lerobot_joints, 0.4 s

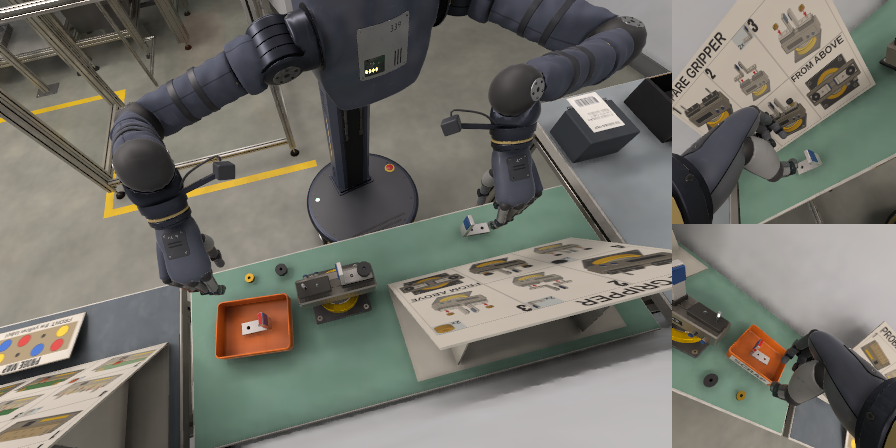R joints -29 76 54 116 72 -83 25, 426 -497 151, 1 0 -100, 98 -21 1, 20, tips 15 23 124, 15 71 125, 7 43 74, -10 40 66, -22 39 60. L joints 85 26 -76 110 56 -89 66, 526 12 120, 0 0 -100, -97 24 0, 22, tips 15 -21 124, 16 -73 125, 6 -43 75, -10 -40 66, -21 -39 60. Torso joints 617. Camera 677 -334 668, -43 12 -90, 42 90 -8
{"right_j1.pos": -29.2, "right_j2.pos": 75.8, "right_j3.pos": 54.2, "right_j4.pos": 116.4, "right_j5.pos": 72.3, "right_j6.pos": -83.2, "right_j7.pos": 25.3, "right_grip.pos": 20, "right_thumb_x.pos": 15.4, "right_thumb_y.pos": 22.6, "right_thumb_z.pos": 124.3, "right_index_x.pos": 15.3, "right_index_y.pos": 71.0, "right_index_z.pos": 125.4, "right_middle_x.pos": 6.5, "right_middle_y.pos": 43.5, "right_middle_z.pos": 73.8, "right_ring_x.pos": -9.8, "right_ring_y.pos": 40.3, "right_ring_z.pos": 66.0, "right_little_x.pos": -21.6, "right_little_y.pos": 39.0, "right_little_z.pos": 59.6, "left_j1.pos": 85.4, "left_j2.pos": 25.6, "left_j3.pos": -76.0, "left_j4.pos": 109.9, "left_j5.pos": 55.8, "left_j6.pos": -88.6, "left_j7.pos": 66.5, "left_grip.pos": 23, "left_thumb_x.pos": 15.2, "left_thumb_y.pos": -21.0, "left_thumb_z.pos": 124.4, "left_index_x.pos": 15.5, "left_index_y.pos": -72.8, "left_index_z.pos": 125.3, "left_middle_x.pos": 6.2, "left_middle_y.pos": -43.4, "left_middle_z.pos": 74.6, "left_ring_x.pos": -10.0, "left_ring_y.pos": -39.9, "left_ring_z.pos": 66.3, "left_little_x.pos": -21.0, "left_little_y.pos": -39.0, "left_little_z.pos": 60.0, "t1.pos": 616.8}

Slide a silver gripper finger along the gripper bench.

{"right_j1.pos": -29.1, "right_j2.pos": 75.4, "right_j3.pos": 55.1, "right_j4.pos": 116.5, "right_j5.pos": 72.7, "right_j6.pos": -84.5, "right_j7.pos": 24.7, "right_grip.pos": 20, "right_thumb_x.pos": 15.3, "right_thumb_y.pos": 22.5, "right_thumb_z.pos": 124.3, "right_index_x.pos": 16.0, "right_index_y.pos": 70.7, "right_index_z.pos": 125.4, "right_middle_x.pos": 6.5, "right_middle_y.pos": 43.6, "right_middle_z.pos": 74.0, "right_ring_x.pos": -9.8, "right_ring_y.pos": 40.4, "right_ring_z.pos": 66.1, "right_little_x.pos": -21.3, "right_little_y.pos": 38.9, "right_little_z.pos": 58.9, "left_j1.pos": 82.8, "left_j2.pos": 26.3, "left_j3.pos": -78.0, "left_j4.pos": 112.3, "left_j5.pos": 53.2, "left_j6.pos": -86.0, "left_j7.pos": 66.5, "left_grip.pos": 20, "left_thumb_x.pos": 15.2, "left_thumb_y.pos": -23.8, "left_thumb_z.pos": 123.9, "left_index_x.pos": 15.5, "left_index_y.pos": -70.1, "left_index_z.pos": 124.8, "left_middle_x.pos": 6.2, "left_middle_y.pos": -43.4, "left_middle_z.pos": 74.1, "left_ring_x.pos": -10.1, "left_ring_y.pos": -39.9, "left_ring_z.pos": 66.2, "left_little_x.pos": -20.9, "left_little_y.pos": -39.0, "left_little_z.pos": 59.5, "t1.pos": 616.4}
